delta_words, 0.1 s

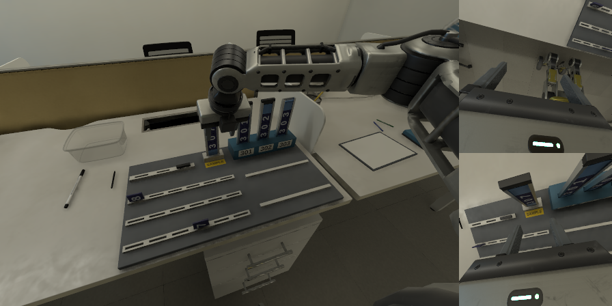R -26 297 409, -12 91 39, 95 0 30, 56. L -379 159 46, 0 100 0, 95 0 31, 110. Base. Head -18 42. Camera 462, 0 67 74, 100 0 0

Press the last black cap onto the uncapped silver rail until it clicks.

R left 42 down 30 near 4 tipaway 0 L right 0 B500500500
